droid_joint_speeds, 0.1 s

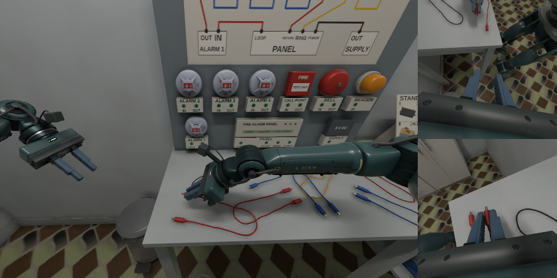R joints 91 36 -99 118 -98 36 7, 403 43 66, 15 71 -69, 98 -21 -1, 12. L joints 93 69 -87 80 -45 100 -92, 427 331 140, -24 -67 -71, -94 34 0, 28. Torso joints 255. Base. Head -2 31. Camera 119 -3 426, 85 -3 -52, -3 -100 0

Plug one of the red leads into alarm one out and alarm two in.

[0.36, 0.61, 0.27, 0.37, 0.58, 0.18, -0.15, 1.00, 0.06, -0.02, 0.02, -0.03, 0.02, 0.06, 0.05, 0.75, -0.033, 0.000, 0.000, 0.00, 0.00, 0.00]
